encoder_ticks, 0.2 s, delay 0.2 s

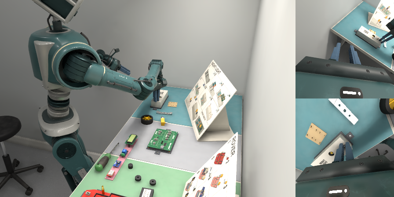R joints 59 1 -65 61 -128 94 127, 515 15 54, 0 0 -100, -96 -27 0, 8. L joints -14 55 1 126 -136 43 13, 457 295 139, 77 -29 -57, -34 -94 2, 27. Torso joints 481. Base. Camera -122 -1173 732, 39 80 -45, 90 -44 -1
2724,2054,1306,2747,591,3119,3494,8,1889,2674,2058,3478,504,2541,2194,27,481,0,0,2048

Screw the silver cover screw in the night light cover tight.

2724,2054,1305,2746,592,3119,3494,20,1889,2674,2058,3478,504,2541,2194,27,481,0,0,2048
